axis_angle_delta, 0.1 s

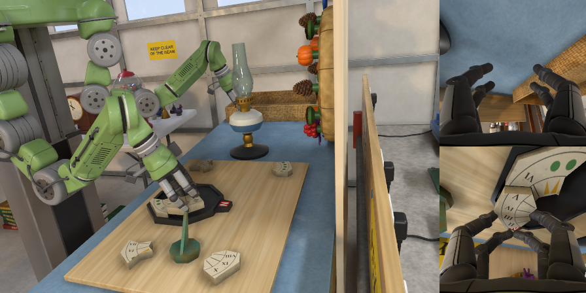R 527 -120 66, 36 25 -90, -58 82 0, 50, tips 18 -31 147, 18 34 147, -18 7 140, -18 -7 140. L 431 523 124, 31 29 -90, -55 83 8, 68, tips 18 42 147, 18 -42 146, -18 -42 146, -18 42 146. Base. Camera 938 -742 446, -42 84 -34, 91 40 -12

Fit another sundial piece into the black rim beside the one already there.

right position: 0.0 0.0 -0.5; rotation: 0.23 0.95 -0.21 0.1; gripper: 3.5; thumb: 0.0 2.0 -0.5; index: 0.0 -2.9 -0.8; middle: 0.0 -0.2 -0.1; ring: 0.0 0.2 -0.1
left position: 0.0 0.0 0.0; gripper: 6.8; index: 0.0 0.0 0.0; middle: 0.0 0.0 0.0; ring: 0.0 0.0 0.0
base: 0.0 0.0 0.0
